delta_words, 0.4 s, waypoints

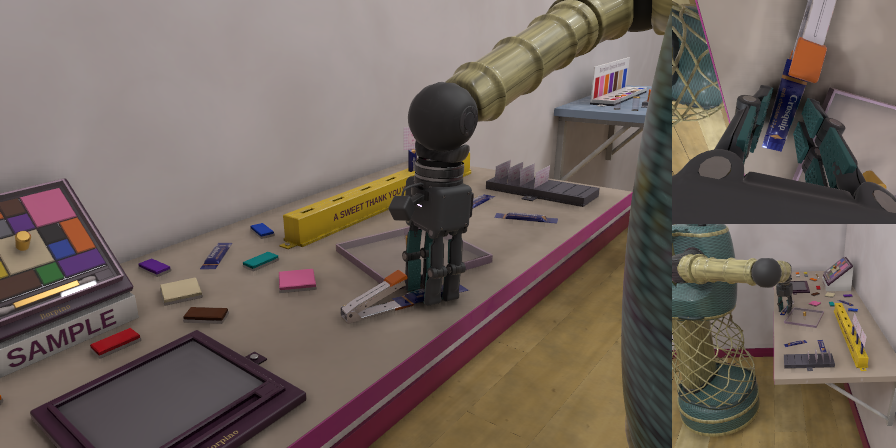R 115 366 725, -6 100 -2, -42 0 91, 38. Base. Camera 388, -2 35 94, 100 5 0

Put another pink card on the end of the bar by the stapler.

R right 6 up 28 away 9 tipaway 0 B500500500
